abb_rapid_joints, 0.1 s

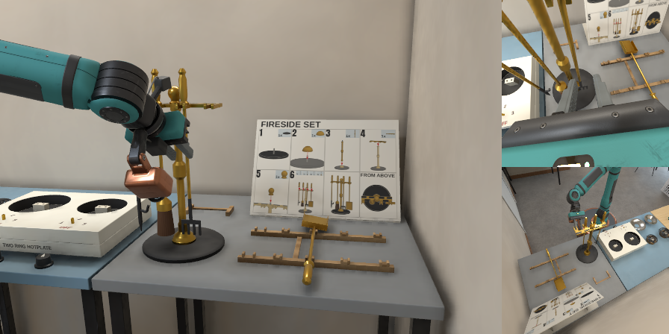R joints 61 -5 110 54 54 88, 499 -480 253, 79 -6 -61, 3 -99 14, 29. Base. Camera -295 -881 425, 93 29 -23, 29 -96 -2
MoveAbsJ [60.8,-5.3,110.0,54.3,54.5,88.2], vmax, fine, tool0;
g_MoveTo 28.6;
Set_base [0.0,0.0,0.0];

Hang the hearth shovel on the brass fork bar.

MoveAbsJ [66.1,-4.0,110.1,53.4,59.4,62.8], vmax, fine, tool0;
